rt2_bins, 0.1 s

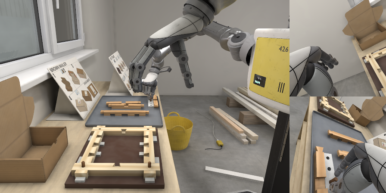R 435 -563 44, 0 0 -100, 71 70 0, 6, tips 16 35 135, 17 67 135, 7 47 80, -11 44 71. L 603 202 331, 0 0 -100, -100 0 0, 104, tips 9 10 133, 25 -112 135, 6 -113 135, -11 -113 131. Base. Camera 743 645 448, -21 -93 -31, -98 22 1

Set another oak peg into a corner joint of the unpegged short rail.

0 128 128 128 128 128 128 255 128 130 128 128 126 128 128 128 128 128 128 128 128 128 128 128 128 128 0 128 128 128 128 128 128 128 128 128 128 128 128 128 128 128
